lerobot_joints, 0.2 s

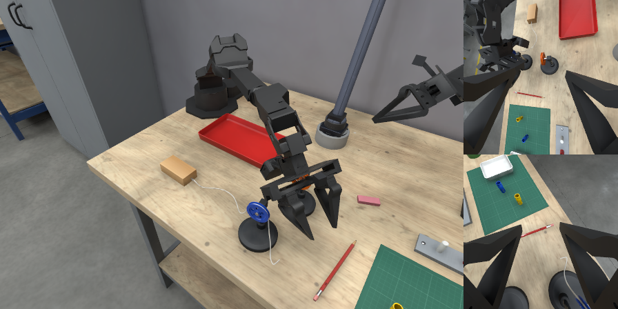R joints 56 51 37 10 47 166, 440 135 133, 29 65 -71, 91 -41 0, 50. L joints 52 -21 111 13 49 131, 263 147 277, 26 -62 -74, -94 0 -33, 66. Camera 754 192 537, -60 -48 -64, -62 78 -2
{"right_j1.pos": 55.9, "right_j2.pos": 51.5, "right_j3.pos": 36.9, "right_j4.pos": 9.6, "right_j5.pos": 47.4, "right_j6.pos": 166.2, "right_grip.pos": 75, "left_j1.pos": 52.5, "left_j2.pos": -21.0, "left_j3.pos": 111.3, "left_j4.pos": 13.2, "left_j5.pos": 49.4, "left_j6.pos": 130.7, "left_grip.pos": 100}

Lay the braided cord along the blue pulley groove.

{"right_j1.pos": 53.5, "right_j2.pos": 46.1, "right_j3.pos": 40.9, "right_j4.pos": 11.7, "right_j5.pos": 49.0, "right_j6.pos": 162.1, "right_grip.pos": 81, "left_j1.pos": 52.5, "left_j2.pos": -21.0, "left_j3.pos": 111.3, "left_j4.pos": 13.2, "left_j5.pos": 49.4, "left_j6.pos": 130.7, "left_grip.pos": 100}
